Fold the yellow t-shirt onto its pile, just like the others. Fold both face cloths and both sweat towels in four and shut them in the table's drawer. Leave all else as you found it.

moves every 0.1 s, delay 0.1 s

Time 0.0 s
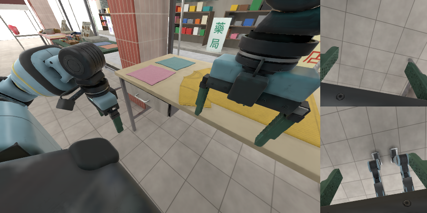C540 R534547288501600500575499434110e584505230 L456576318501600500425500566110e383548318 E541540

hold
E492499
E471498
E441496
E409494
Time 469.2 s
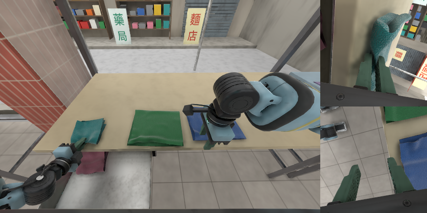C545 R540592297500600500501500600046e614553282 L407626317500538593499407538008e356563226 E500545

B499500500
B491500500
B476500500
B461500500
B452500500
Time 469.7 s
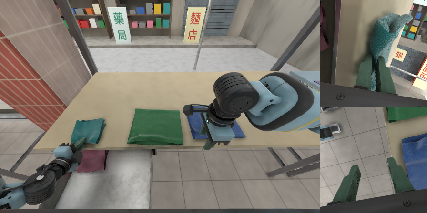C545 R540593297500600500501500600046e614553280 L407626317500538592500408538008e356563224 E500545

B451500500
B459500500
B473500500
hold
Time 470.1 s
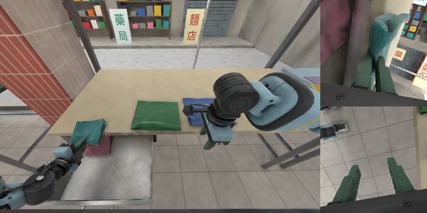C545 R540592298500600501501499600046e614553282 L407626318500538593500407538008e356564226 E500545

hold
hold
hold
hold
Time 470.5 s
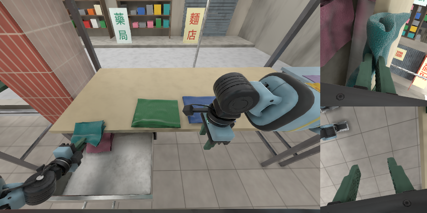C545 R540593297500600500501500600046e614553281 L407626317500538592500408538008e356563225 E500545

hold
hold
L500500500
L501499496502500500500
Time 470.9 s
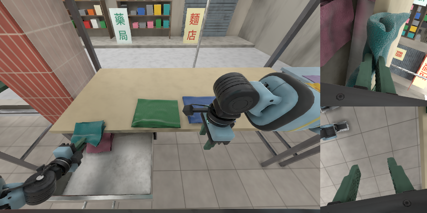C545 R540592297500600500501500600046e614553282 L407626317500538593500407538008e356563226 E500545

L501499493503500500500
L502499489504500500500
L502498485505500500500
L502497484506500500500
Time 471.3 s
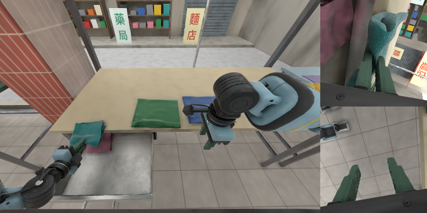C545 R540592297500600500501500600046e614553282 L407625313500534594500406534008e355563224 E500545

L502497484506500500500
L502498484505500500500
L501497484504500500500
L501497484
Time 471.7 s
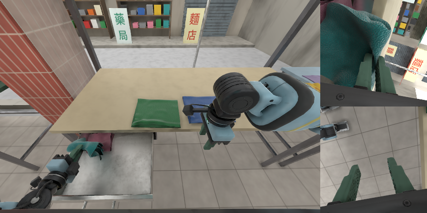C545 R540592297500600500501500600046e614553282 L408624307500527596500404527008e355562223 E500545

L501496485502500501500
L501496488
L500497491502500500500
L500499495
